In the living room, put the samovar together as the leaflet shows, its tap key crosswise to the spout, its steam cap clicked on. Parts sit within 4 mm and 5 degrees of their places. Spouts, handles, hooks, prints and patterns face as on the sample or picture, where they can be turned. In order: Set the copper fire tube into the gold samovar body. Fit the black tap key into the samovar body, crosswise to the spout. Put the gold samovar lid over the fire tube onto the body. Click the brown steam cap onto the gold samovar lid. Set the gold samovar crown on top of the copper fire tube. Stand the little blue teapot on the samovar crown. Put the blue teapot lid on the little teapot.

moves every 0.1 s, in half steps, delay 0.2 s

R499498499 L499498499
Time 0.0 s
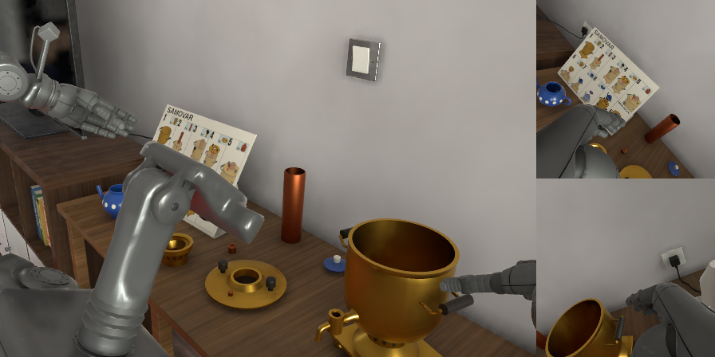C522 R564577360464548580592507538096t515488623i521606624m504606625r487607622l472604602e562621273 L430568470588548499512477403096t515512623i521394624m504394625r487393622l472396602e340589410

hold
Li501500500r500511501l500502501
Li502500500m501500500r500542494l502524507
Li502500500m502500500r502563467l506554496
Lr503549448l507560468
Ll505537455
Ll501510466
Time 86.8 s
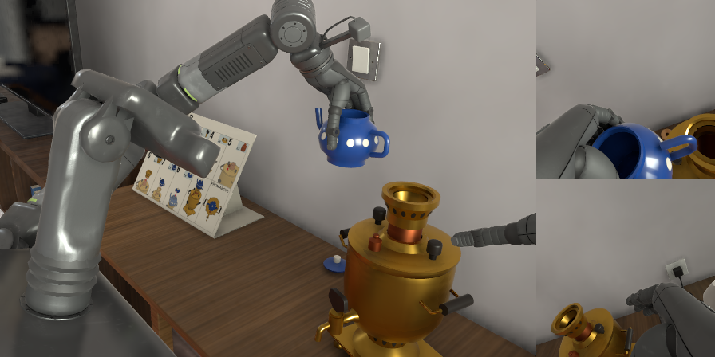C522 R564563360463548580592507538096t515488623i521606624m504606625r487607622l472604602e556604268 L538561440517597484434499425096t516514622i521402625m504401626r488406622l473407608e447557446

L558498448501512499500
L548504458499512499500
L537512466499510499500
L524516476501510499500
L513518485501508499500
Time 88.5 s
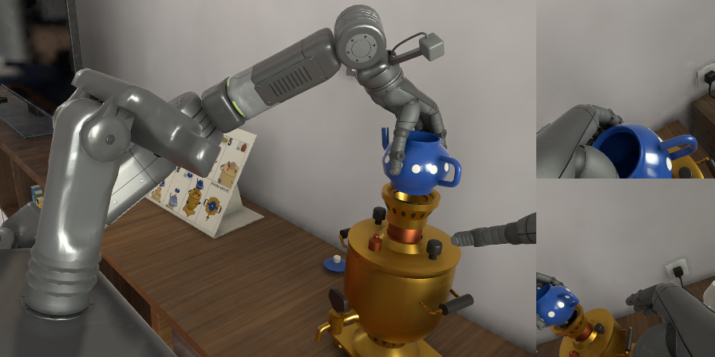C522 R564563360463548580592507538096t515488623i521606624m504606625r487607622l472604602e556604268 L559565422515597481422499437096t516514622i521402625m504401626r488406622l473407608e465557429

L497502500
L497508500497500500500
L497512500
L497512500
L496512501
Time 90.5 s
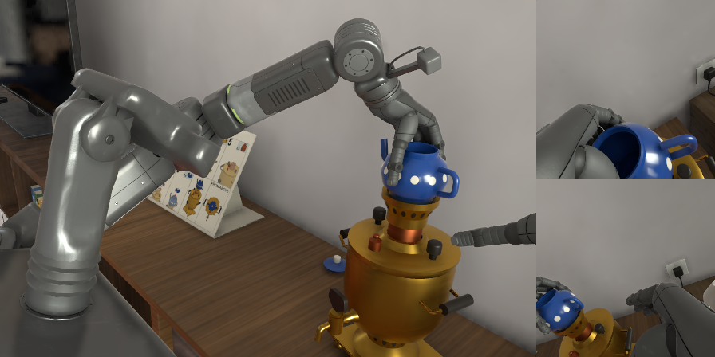C522 R564563360463548580592507538096t515488623i521606624m504606625r487607622l472604602e556604268 L559569421514597480422498437096t515517621i522399625m504399626r488403622l473407608e465560432

L489450508i499488494m500488494r500486495l500486491
L489450508t500503498r500490495
L489458508499498499500e499476476
L490470507499496499500t502499500l499496497
L493484507500496497500t500499500
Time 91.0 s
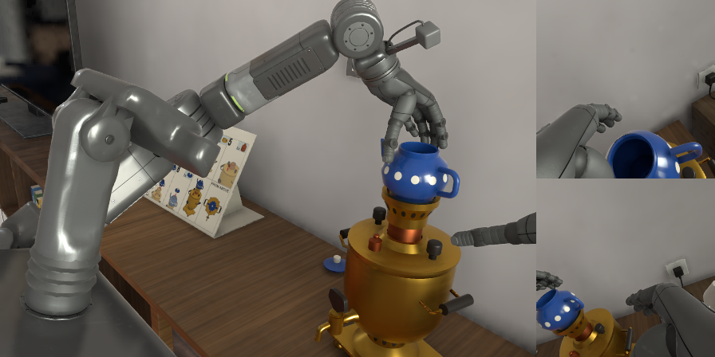C522 R564563360463548580592507538096t515488623i521606624m504606625r487607622l472604602e556604268 L558560423514597480422498437096t515524617i521384619m504384620r487385617l473392599e465556428

Lt499500500
L496498501l499496497
hold
hold
Lt500499501i499502501m500507501r500502501
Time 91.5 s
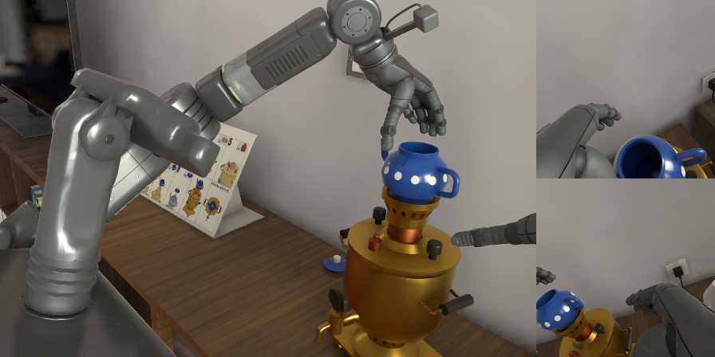C522 R564563360463548580592507538096t515488623i521606624m504606625r487607622l472604602e556604268 L557557424516597480424499435096t515523617i521384618m504383619r487383615l472388597e464553426

Lt500496503i497505503m499533500r499519503l501508505
Lt500492504i495508504m500558482r500558493l503538512
Lt501491505i496509504m502559463r502571463l506567493
Lt500493503m503536458r503550449l506562463
Ll504533457
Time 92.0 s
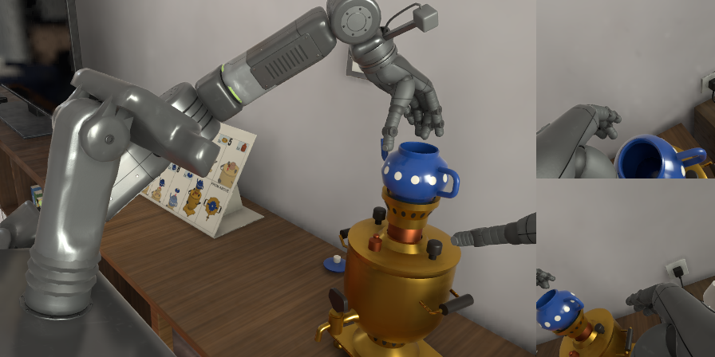C522 R564563360463548580592507538096t515488623i521606624m504606625r487607622l472604602e556604268 L557556424516597480424499435096t515519620i518388621m503420617r487410618l473400603e464553426

Ll501506472
Lm500501497r501500495
Ll501500496
Lr500500499l501500498
L494494508499498499500t500490502i499511502
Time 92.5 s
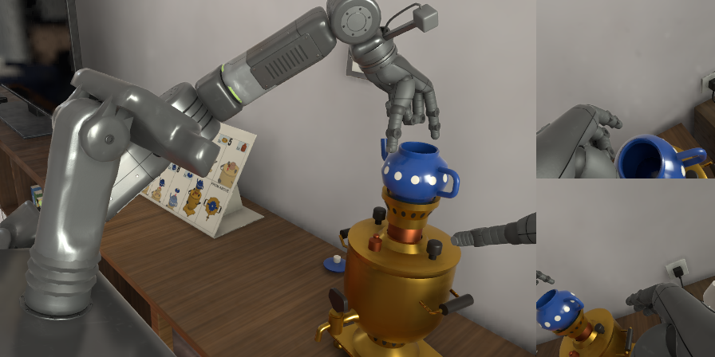C522 R564563360463548580592507538096t515488623i521606624m504606625r487607622l472604602e556604268 L557556424516597480424499435072t515512623i516394623m506456575r490460567l478461561e464553427

L487488527496492496500t500484502i499517502
L474486551492486491500t500485501i499516501
L458492569487480487500t500489500i500512500
L447504580486476483500t500490500i500509500
L438518583487474481500t500494500i500505500e426532590
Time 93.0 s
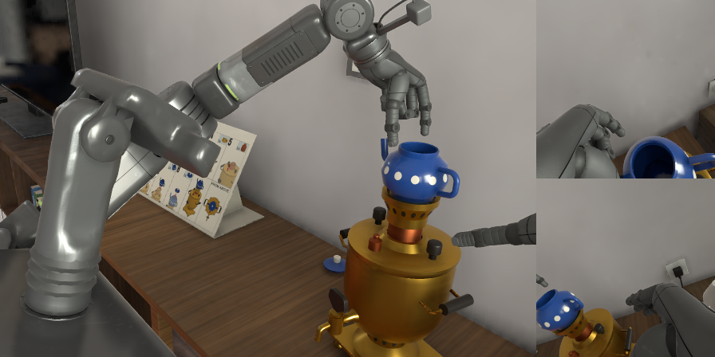C522 R564563360463548580592507538096t515488623i521606624m504606625r487607622l472604602e556604268 L555555429520595478427499432049t515498625i515410625m506456575r490460566l479461560e462553430

L434534581489474483500t500496500i500503500e417542587
L436546577489476483500t500502500i500501500e420550578
L443560573490478484500t501495500i501507500m500500499r500500499l500500499e422558569
L447566569492478486500t500500499i500501500m500500499r500499500l500500499
L451574567492480486500t500497500i500503500l501500500
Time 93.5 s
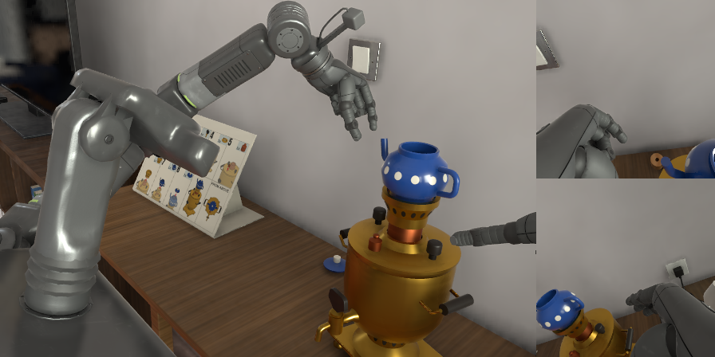C522 R564563360463548580592507538096t515488623i521606624m504606625r487607622l472604602e556604268 L541561451540588474445501417036t515489625i515419625m506456575r490460566l479461560e442563453

L457578565492480486500t499500500i500497500m500500501r500500501l500500501
L461584560493482487500t500499500
L467590558494482486500e438560525
L474592553494482486500e445556518
L480594551494482489500e456554512
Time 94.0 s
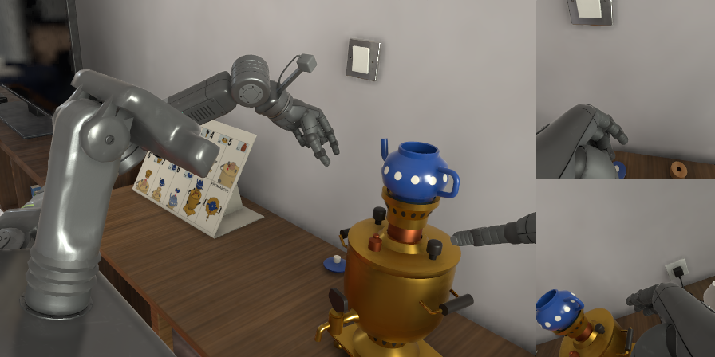C522 R564563360463548580592507538096t515488623i521606624m504606625r487607622l472604602e556604268 L530581468556580477461501408033t515487625i515421625m506456574r490460566l479461560e423580465

L485596548494484489500e463554508
L491600545496484487500e472554505
L495598541497484489500e480552503
L500602537497484489500e490552501
L505600537497484489500e499552499
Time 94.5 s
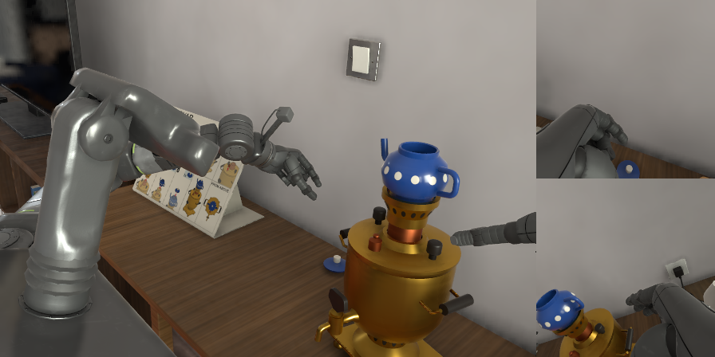C522 R564562360463548580592507538096t515488623i521606624m504606625r487607622l472604602e555604268 L526607482568571484476500403033t515486624i515420625m506456575r490460566l478461560e411594468

L510600533497484489500e507552496
L514592526500486489500e514550494
L515584521499486490500e520548495
L518572519500488492500e524544493
L520560514500490492500
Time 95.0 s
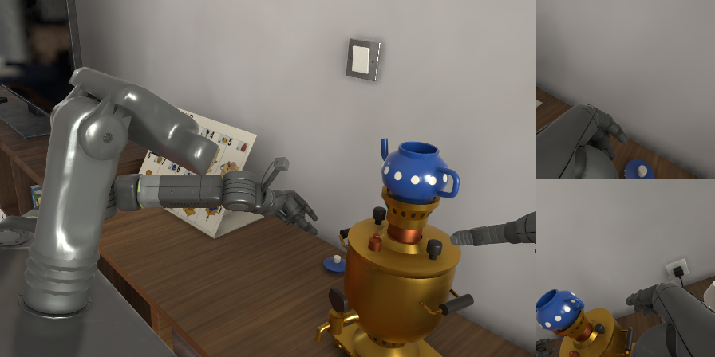C522 R564563360463548580592507538096t515488623i521606624m504606625r487607622l472604602e555603267 L529633491577564492490500400033t515486624i515420625m506456575r490460566l478461560e410608468

L517546509500490492500
L514534506499490493500
L511522503
L504508501501496499500
L500500497501498499500
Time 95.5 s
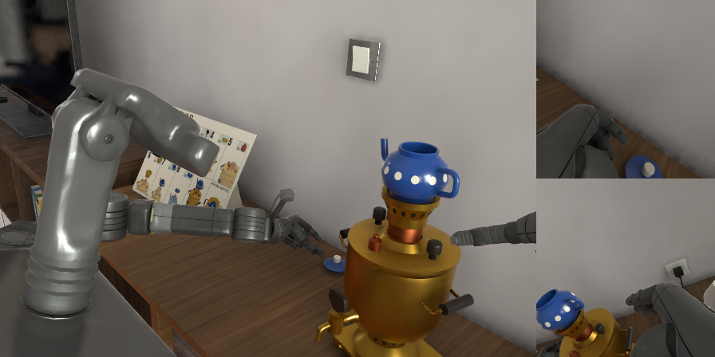C522 R564563360463548580592507538096t515488623i521606624m504606625r487607622l472604602e556604268 L534649495581558499500499400033t515486624i515420625m506456575r490460566l478461560e416618466

hold
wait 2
L499498501
L500496500
L500496500
hold
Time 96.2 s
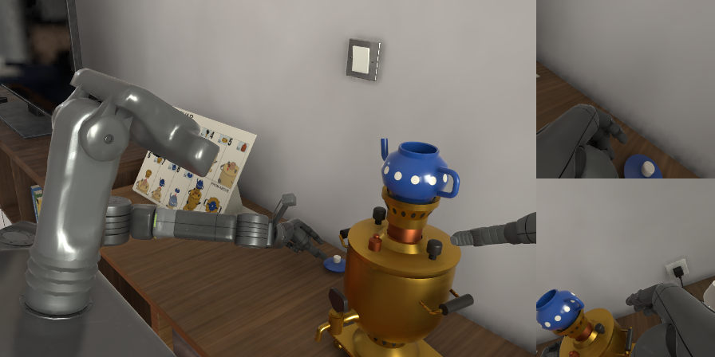C522 R564563360463548580592507538096t515488623i521606624m504606625r487607622l472604602e555604268 L535650495582557501501500400033t515486624i515420625m506456575r490460566l478461560e417619465

hold
L513508499t500498500i500502500
L527518499t500495500i500505500
L533524499
L531522500t500496500i500505500
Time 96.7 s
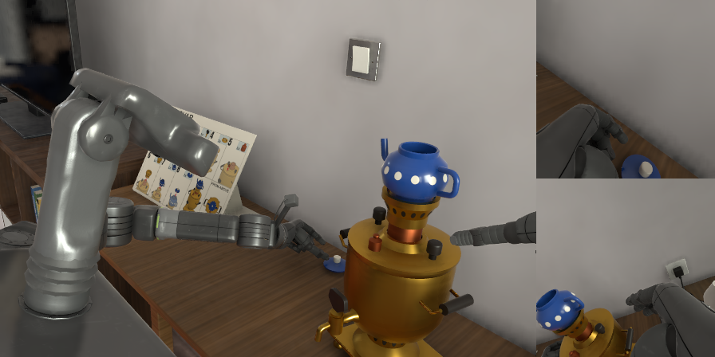C522 R564562360463548580592507538096t515488623i521606624m504606625r487607622l472604602e555604268 L537651495582557501501500400032t515485624i515421625m506456575r490460566l478461560e418620465

L527518499t500496500i500505500
L518512499t500496500i500505500e527502493
L508506500t500496500i500505500
Lt500496500i500505500
Lt500496500i500505500
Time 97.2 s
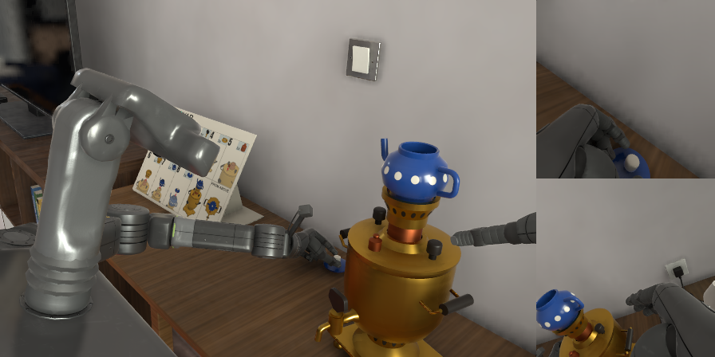C522 R564563360463548580592507538096t515488623i521606624m504606625r487607622l472604602e555604268 L544656495582557501501500400021t515479624i515429626m506456575r490460566l478461560e426623463

Lt500496500i500505500
Lt500496500i500506500
Lt500496500i500506500
Lt499495500i500506500
Lt500495500i501506500
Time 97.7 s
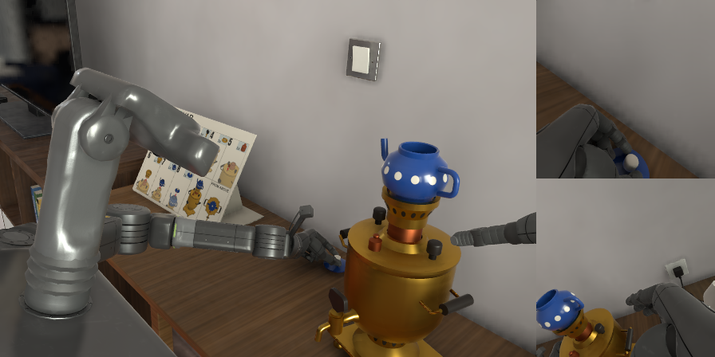C522 R564563360463548580592507538096t515488623i521606624m504606625r487607622l472604602e555604267 L544657495582557501501500400012t515473624i516437626m506456575r490460566l478461560e427622463

Lt500495500i501506500
Lt500496499i500505498m500500499r500500499l500500499
Lt501491497i501510496m500500497r500500497l501500498
Lt501486495i502514494l501500497
Lt501485495m500500497r500500497
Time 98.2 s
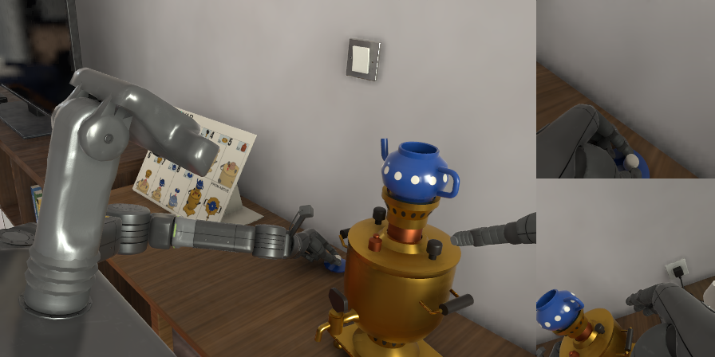C522 R564563360463548580592507538096t515488623i521606624m504606625r487607622l472604602e555604267 L544657495582557501501500400006t515470625i516442626m506456574r490460566l478461559e427622463

Lt501484495i502514495m500500497r500500497l501500497
L499494499m500500497r500500497
L499476499m500500497r500500497l501499498
L500454497t502485496m500500497r500500497l500500498
L504430487
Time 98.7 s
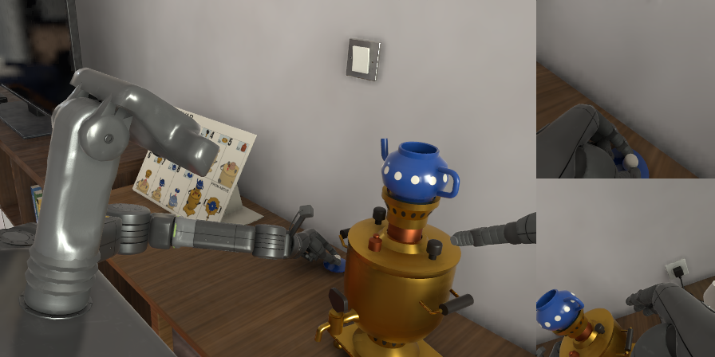C522 R564563360463548580592507538096t515488623i521606624m504606625r487607622l472604602e555604267 L544656495582557501501500400005t515469624i516442625m506456569r490460561l479461555e427622463

L509416475m500500497r500499497l500500498e508462509
L513406465500502500500e515456507
L513402462m500500497l500499499e518456504
L516398459e524456502
L515400461m500499498r499499499l500499499e527456499
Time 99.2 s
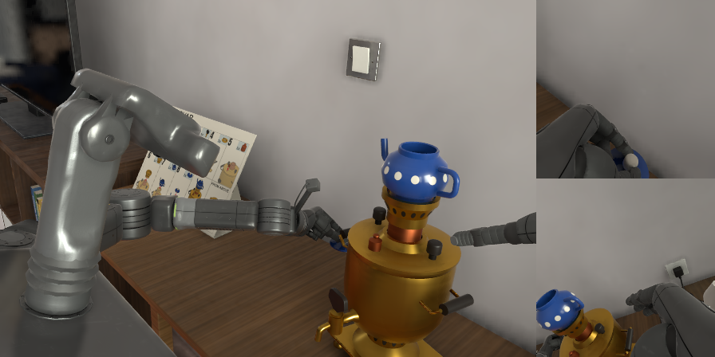C522 R564563360463548580592507538096t515488623i521606624m504606625r487607622l472604602e556604268 L547636490582557500501500400005t515469624i516442626m506456565r490459557l479460552e428615465

L516398462e530456496
L516398459e533454493
L516400459r500498499l500499499e535452490
L516400459500502500500e537450486
L516398459e537448483
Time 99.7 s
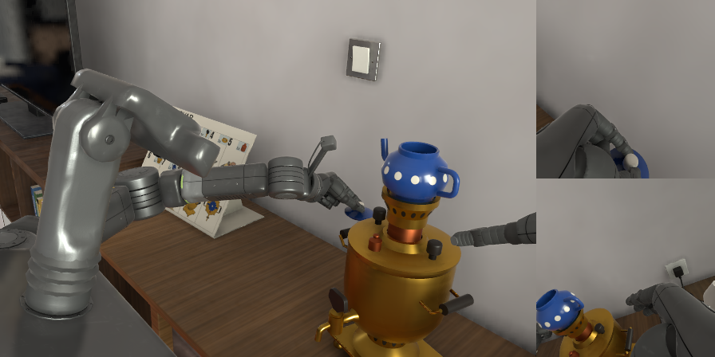C522 R564563360463548580592507538096t515488623i521606624m504606625r487607622l472604602e556604268 L551610479582557500501500400006t515469624i516442626m507455563r490458556l478459551e435603464

L516400456e540448481
L516402456e541448476
L516402456e538448474
L515400455e541444468
L515404452e540442464
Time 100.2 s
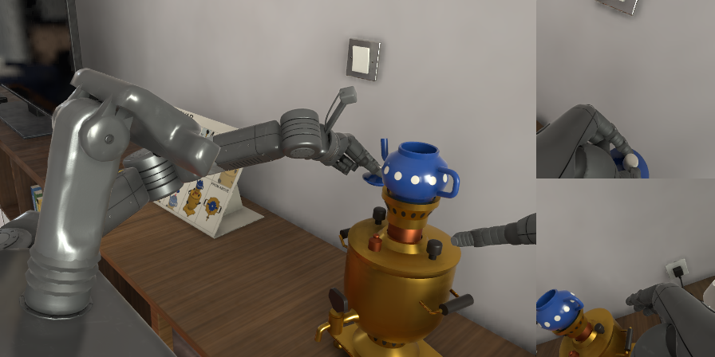C522 R564563360463548580592507538096t515488623i521606624m504606625r487607622l472604602e555604267 L556585468582558500500500400006t515469624i516442626m507455563r490457556l478458551e444589460

L515402449500502500500e539440459
L512406446e537440455
L510410439
L506416432
L499434422
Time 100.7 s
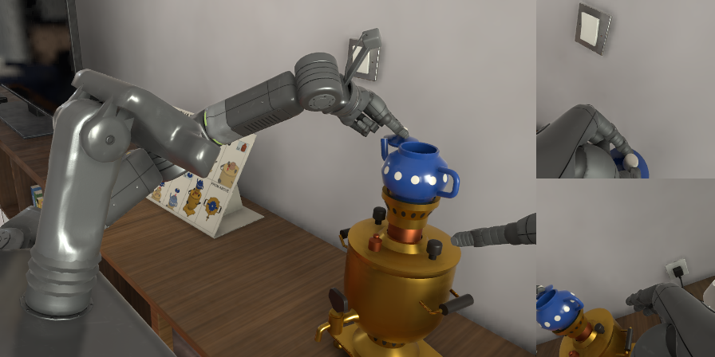C522 R564563360463548580592507538096t515488623i521606624m504606625r487607622l472604602e556604268 L561560455582558499499499400006t515469624i516442626m507455563r490457556l478458551e454573450

L492448415500502497500
L487470418
L484488423e509478477
L482500436e509486483
L482508445e507496490
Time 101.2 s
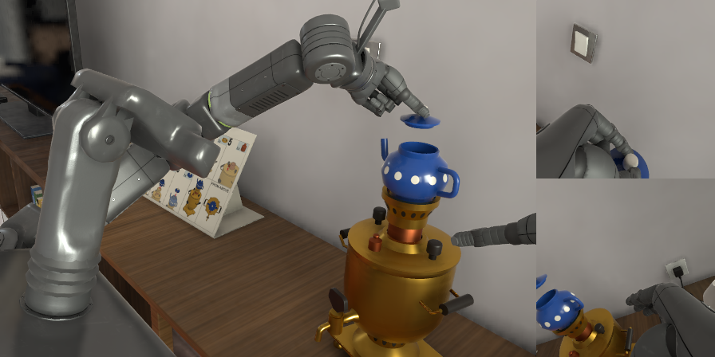C522 R564563360463548580592507538096t515488623i521606624m504606625r487607622l472604602e556604268 L560547433582557498498500400006t515469624i516442626m507455563r490457556l478458551e460563439

L486514460
L489514474499502501500
L493510487
hold
hold
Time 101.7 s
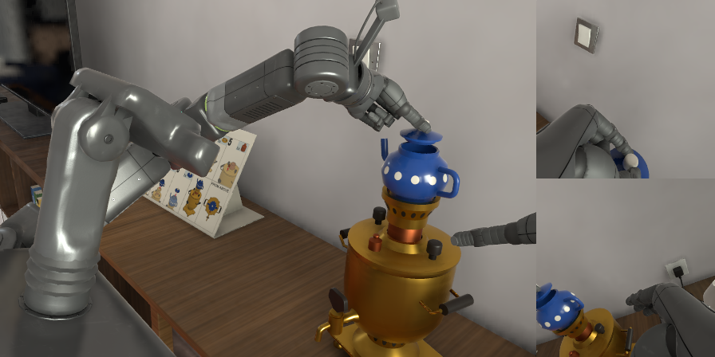C522 R564563360463548580592507538096t515488623i521606624m504606625r487607622l472604602e556603268 L557550422582557497497499400006t515469624i516442626m507455563r490457556l478458551e461562437

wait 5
L494502500501500499500
L494508500503500497500
L496514501
L496514501
L497512500
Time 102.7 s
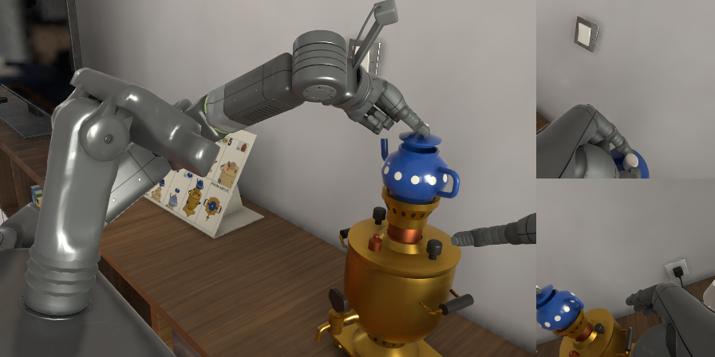C522 R564563360463548580592507538096t515488623i521606624m504606625r487607622l472604602e555603268 L557551422582557498497500400006t515469624i516442626m507455563r490457556l478458551e461563438

L497510500
hold
hold
L496498499
hold
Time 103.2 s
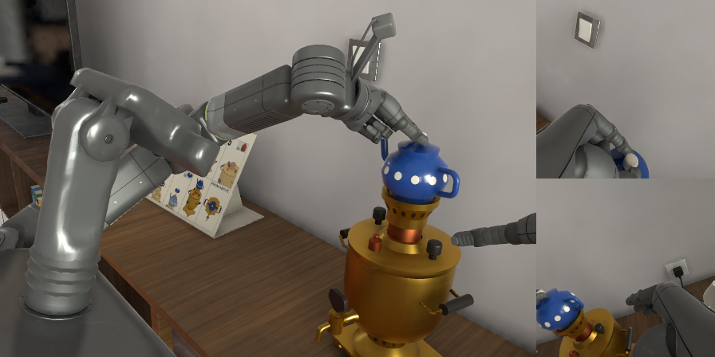C522 R564563360463548580592507538096t515488623i521606624m504606625r487607622l472604602e556603268 L557554422582557498497500400006t515469624i516442626m507455563r490457556l478458551e461565439

Lt502489497i502511496
Lt501496499i501504499
L494496500t500501500i500499500
Lt500501500
Lt500502500i500498500
Lt500502500
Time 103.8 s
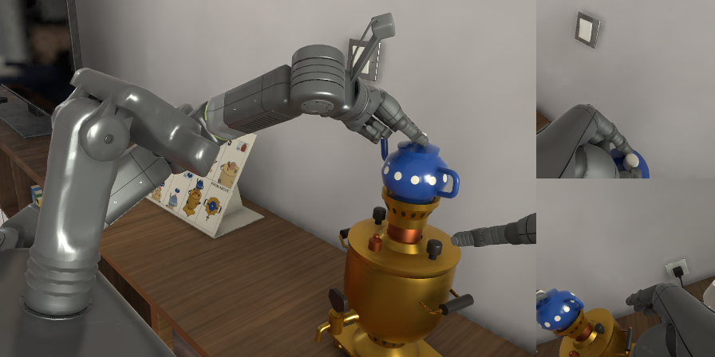C522 R564563360463548580592507538096t515488623i521606624m504606625r487607622l472604602e555604268 L557554422582557498497500400008t516470624i516440626m507455563r490457556l478458551e461565439

L494496500t500505500i499493500m500500502r500501501l500501501
L482488501t500510500i499488500m500499504r500501502
L469478503t499512500i499486500m500501505r500502506l500501504
L452466502t500508500m500502507r500501504l501503505e467468510
L441458502t500503500m500502507r500501506l501501506e456456509
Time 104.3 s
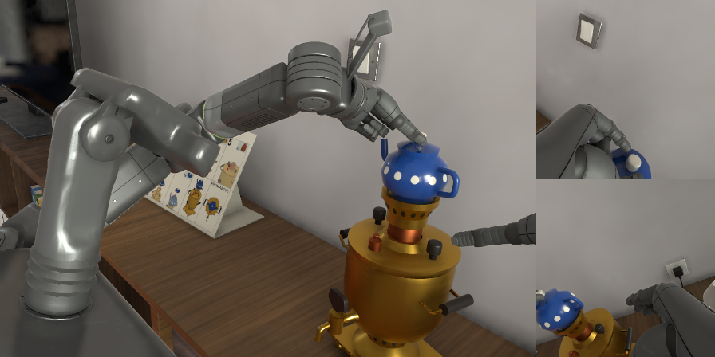C522 R564563360463548580592507538096t515488623i521606624m504606625r487607622l472604602e555604268 L555553422582557498497500400021t515478625i515430626m507454566r490458557l478459552e461564440

L434452501r500501505e456460509
L434454501l500499503e465474510
L438456502r500500502
L445462504
L453468501l501501501e470476501
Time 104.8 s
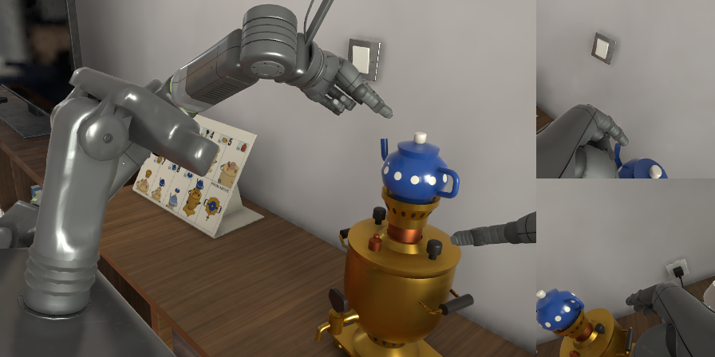C522 R564563360463548580592507538096t515488623i521606624m504606625r487607622l472604602e555603268 L540542422583556498497500400028t515483625i515424626m507457574r490460565l478460559e450556443

L459470501e465470498
L466476500e475476497
L473482501e484486498
L484490501
hold
